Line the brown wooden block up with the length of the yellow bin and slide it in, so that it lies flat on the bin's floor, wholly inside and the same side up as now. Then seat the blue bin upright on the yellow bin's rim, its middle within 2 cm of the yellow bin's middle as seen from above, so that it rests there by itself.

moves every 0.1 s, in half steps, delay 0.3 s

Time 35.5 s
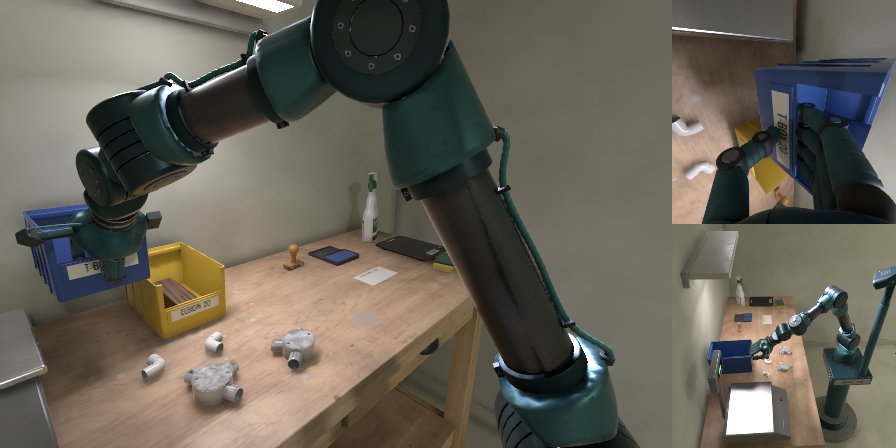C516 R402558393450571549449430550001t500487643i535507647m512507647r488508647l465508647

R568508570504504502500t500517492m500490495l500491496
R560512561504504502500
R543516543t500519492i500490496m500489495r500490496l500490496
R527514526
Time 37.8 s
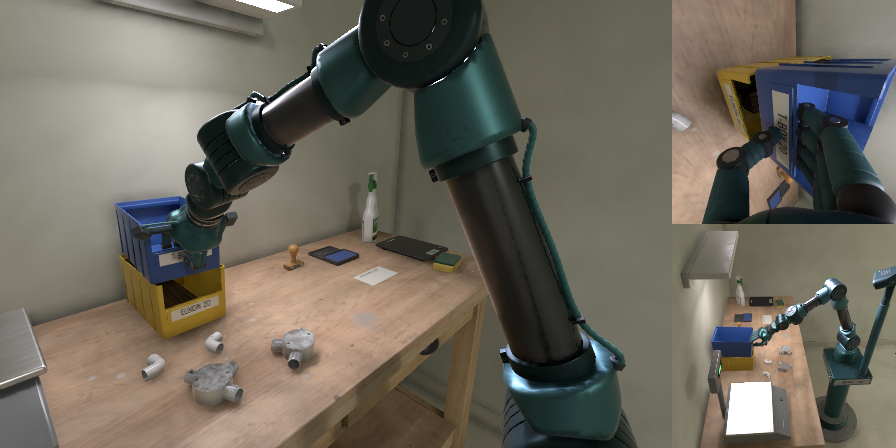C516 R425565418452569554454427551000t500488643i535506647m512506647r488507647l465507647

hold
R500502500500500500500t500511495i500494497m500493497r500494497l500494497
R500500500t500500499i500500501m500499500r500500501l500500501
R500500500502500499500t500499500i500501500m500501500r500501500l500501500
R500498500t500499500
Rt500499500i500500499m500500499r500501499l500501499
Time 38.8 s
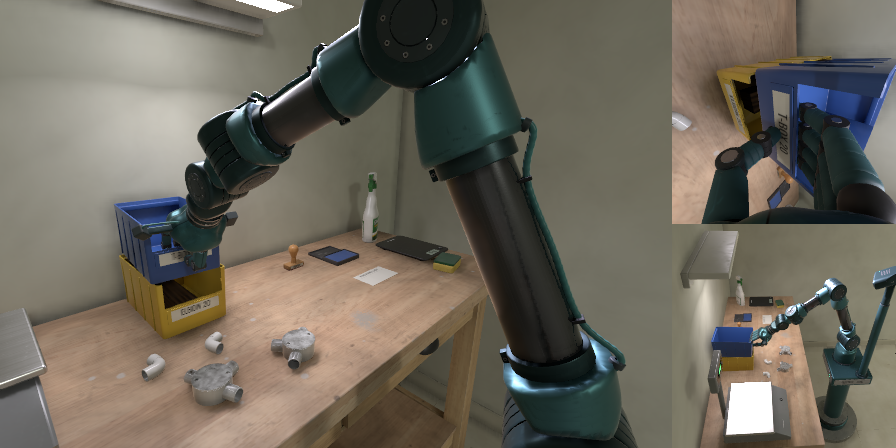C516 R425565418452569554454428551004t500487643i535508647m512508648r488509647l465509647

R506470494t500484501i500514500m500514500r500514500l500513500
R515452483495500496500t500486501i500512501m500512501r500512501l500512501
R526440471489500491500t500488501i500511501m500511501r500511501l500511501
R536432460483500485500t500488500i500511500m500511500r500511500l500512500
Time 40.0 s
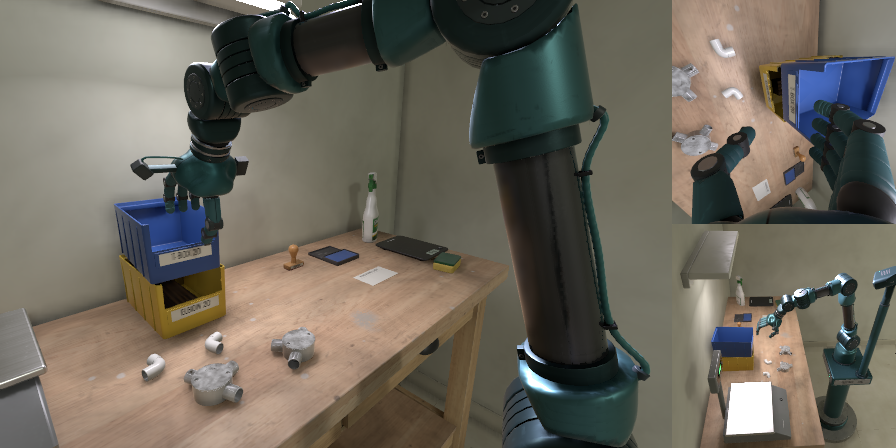C516 R439541403466586538443449565069t500454645i535542647m512542647r488542647l465542647

hold
hold
hold
hold
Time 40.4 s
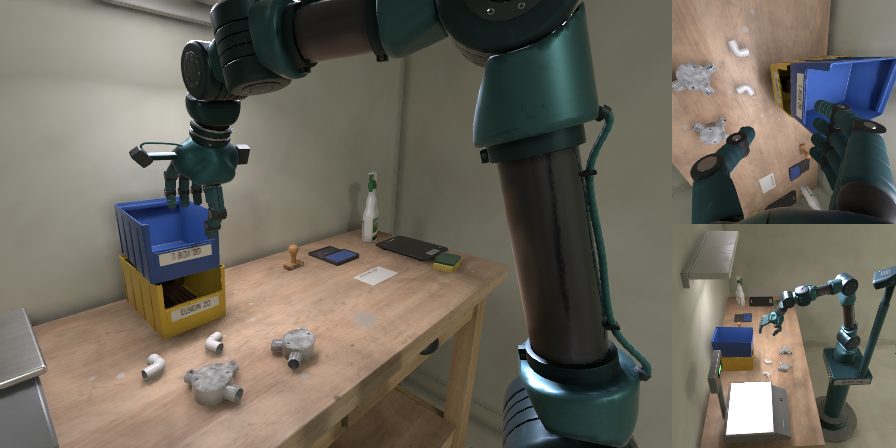C516 R441539401470589534441454566070t500454645i535542647m512542647r488542647l465542647

hold
hold
hold
hold
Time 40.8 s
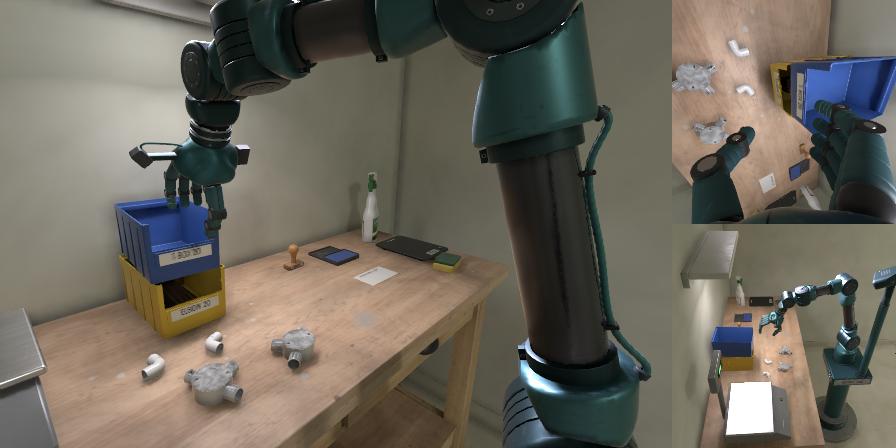C516 R441539401470589534441455567070t500454645i535542647m512542647r488542647l465542647

hold
hold
hold
hold
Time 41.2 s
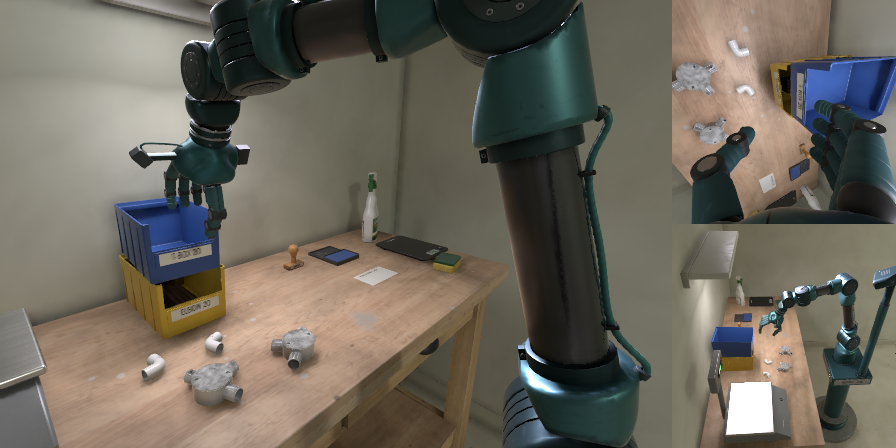C516 R441539401470589534441455567070t500454645i535542647m512542647r488542647l465542647

done
